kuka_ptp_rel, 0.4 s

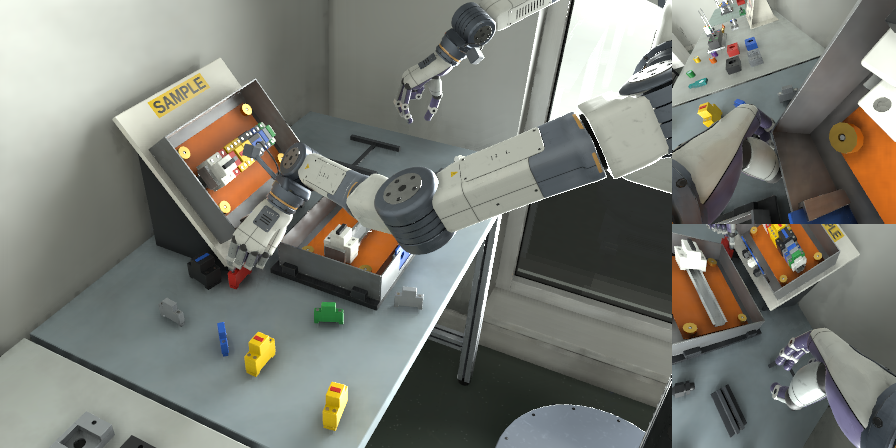R joints 93 42 -112 98 72 -36 27, 590 -125 179, 0 0 -100, 77 64 -1, 26, tips 15 26 124, 24 67 125, 7 67 125, -10 40 66, -22 39 59. L joints 55 28 -68 56 19 -84 139, 690 372 52, 40 6 -91, 15 -99 0, 14, tips 15 -26 125, 15 -67 126, 6 -44 74, -10 -40 66, -21 -39 59. Torso joints 779. Base. Camera -18 1062 837, 46 -66 -59, -82 -57 0

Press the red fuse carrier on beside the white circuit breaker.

R: PTP_REL {A1 0.02, A2 0.06, A3 0.00, A4 0.08, A5 -0.05, A6 0.00, A7 0.04}
R: GRIP(26.2)
L: PTP_REL {A1 -0.01, A2 0.05, A3 0.00, A4 0.14, A5 -0.01, A6 -0.08, A7 0.04}
L: GRIP(0.0)
L: SET_thumb({thumb_x 1.8, thumb_y -14.9, thumb_z -6.2})
L: SET_index({index_x 2.8, index_y 16.6, index_z -5.7})
L: SET_middle({middle_x 0.0, middle_y 0.1, middle_z -3.2})
L: SET_ring({ring_x 0.1, ring_y 0.7, ring_z -2.6})
L: SET_little({little_x 0.7, little_y 0.2, little_z -3.4})
